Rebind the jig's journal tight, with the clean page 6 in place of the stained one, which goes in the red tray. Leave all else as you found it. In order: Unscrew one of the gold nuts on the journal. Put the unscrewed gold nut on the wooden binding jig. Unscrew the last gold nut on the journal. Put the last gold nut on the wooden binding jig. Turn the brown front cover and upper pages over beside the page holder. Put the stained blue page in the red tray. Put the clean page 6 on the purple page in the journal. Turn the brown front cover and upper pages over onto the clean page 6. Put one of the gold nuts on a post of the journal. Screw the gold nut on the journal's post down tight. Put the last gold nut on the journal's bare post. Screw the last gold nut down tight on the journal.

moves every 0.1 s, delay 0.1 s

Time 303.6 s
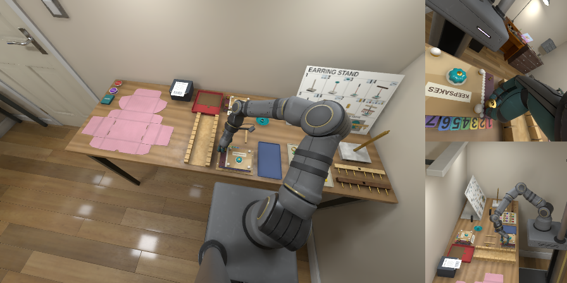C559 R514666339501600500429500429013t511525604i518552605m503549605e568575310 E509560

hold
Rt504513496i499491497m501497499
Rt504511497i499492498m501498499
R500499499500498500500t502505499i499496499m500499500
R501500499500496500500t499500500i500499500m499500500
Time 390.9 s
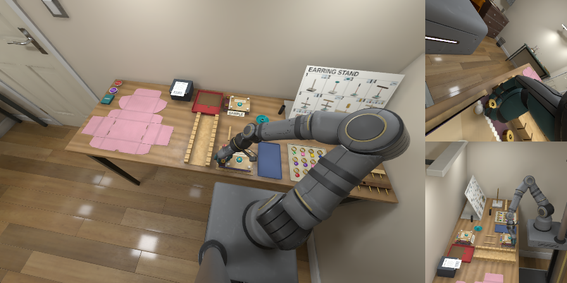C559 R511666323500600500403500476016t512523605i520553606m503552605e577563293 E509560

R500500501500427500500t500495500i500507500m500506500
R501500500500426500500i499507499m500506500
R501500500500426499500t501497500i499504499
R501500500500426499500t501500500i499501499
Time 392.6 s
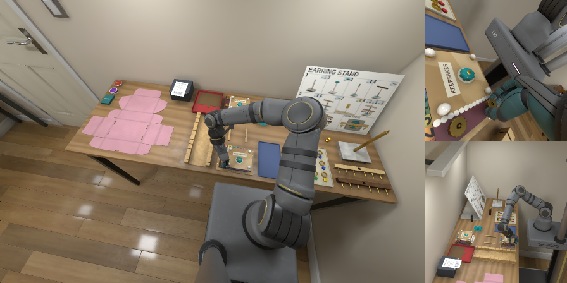C559 R511666323500600500529500404016t512524605i518554606m504552606e557576315 E509560

Rt501507498i499492498m500499499
Rt501514496i499489497m500498498
hold
R501500500500504501500
R501500500500525501500
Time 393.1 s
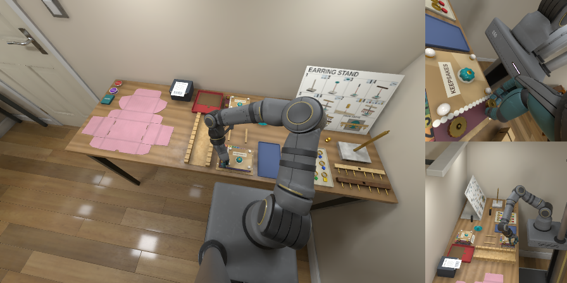C559 R511666323500600500528500404014t512525604i518552606m504551605e557576314 E509560

R501499500500549501500m500497499
R500499500500568500500
R500499500500574500500t503513496
R500499500500576500500t503514496i500490497
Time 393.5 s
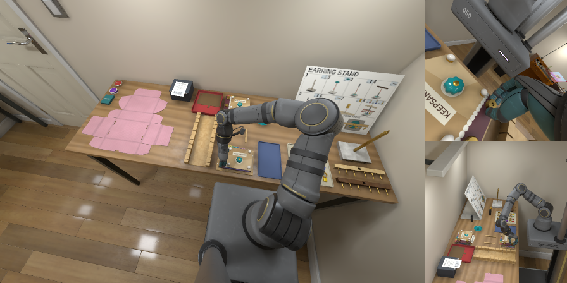C559 R511666323500600500463500407014t511525604i518552606m504552605e567573309 E509560

R501499500500576501500t504515496i499489497m500496499
R501499500500576501500t504516495i499488496m500496498
R501500500500572501500
R502500500500551500500
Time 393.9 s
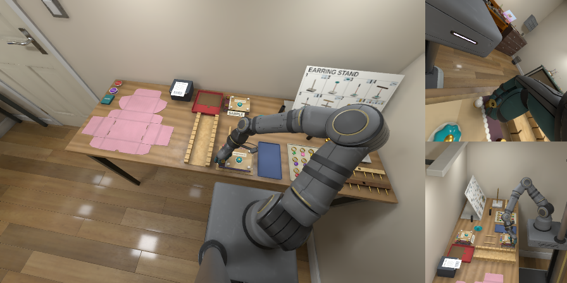C559 R511666323500600500408500461014t511525604i518552606m503551605e575567299 E509560

hold
hold
hold
hold
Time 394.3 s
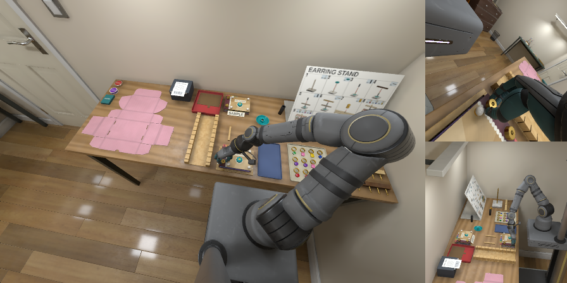C559 R512666323500600500400500495013t511526604i518552606m503552605e577562292 E509560

R500499501500496500500t502508498i500494498m500498499
R500499501500490500500t500499500i500499500m500499500
R500499501500470500500i500501500m500501500
R500500500500449500500t500498500i499501500m500502500
R500500500500433500500t500499500i500502500m500503500
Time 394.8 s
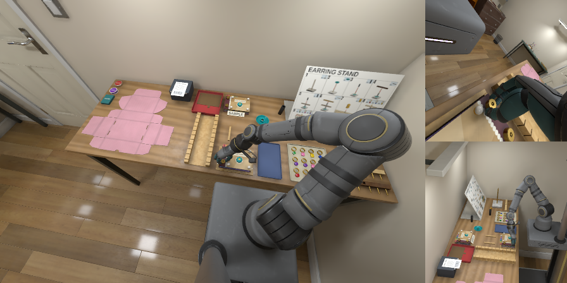C559 R511666323500600500401500484016t511524604i518554606m503552605e577564293 E509560

R501500500500427500500t500498500i500502500m500503500
R501500500500425500500t500495500i500506499m500505500
R501500500500425500500t501496500i500505499
R500500500500425499500t501498500i500503499
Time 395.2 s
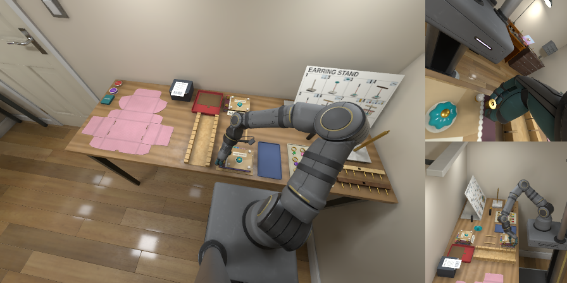C559 R511666323499600500453500412024t511520604i518558606m503557605e568574309 E509560

R500500500500429499500m500502500
R500499500500450499500
R500499500500473500500
hold
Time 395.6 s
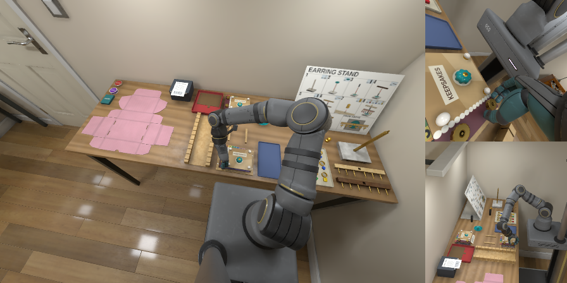C559 R512666323500600500525500403027t512519604i518559605m503559605e558577314 E509560

hold
hold
Rt500503500i500498500m500498500
Rt500505500i500496500m500496500
Rt500505500
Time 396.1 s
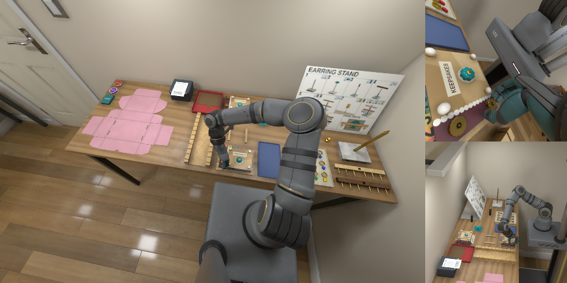C559 R511666323500600500529500404026t512520604i518559605m503559605e558577315 E509560

Rt500505500i500496500m500496500
Rt500504500i500496500m500496500
Rt500499500i500496500m500496500
Ri500501500m500496500
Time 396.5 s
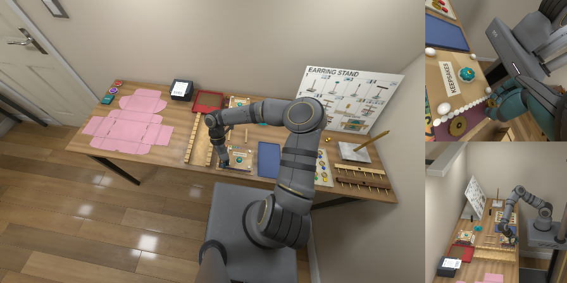C559 R511666323500600500529500404017t512524605i518555605m503553605e558577315 E509560

Rm500496501
Rm500495500
Rt501504499i500497499m500500499
Rt501509498i499494499m500499498
R501500501t501508498
R501500500500504500500m501498499
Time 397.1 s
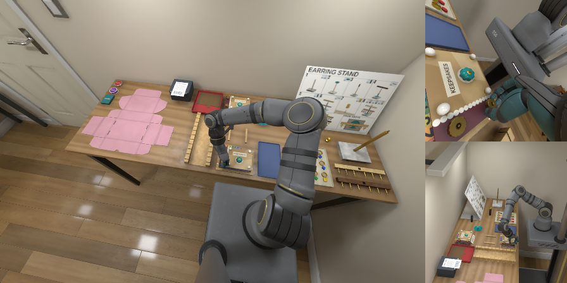C559 R511666323500600500529500404015t512525604i518554605m503551605e558577315 E509560

R501500500500525500500t501508498i500495499m501497499
R501500500500549500500t501509498i500493498
R501500500500568500500i500494498
R501499500500575500500t502511497i500493498m500496499
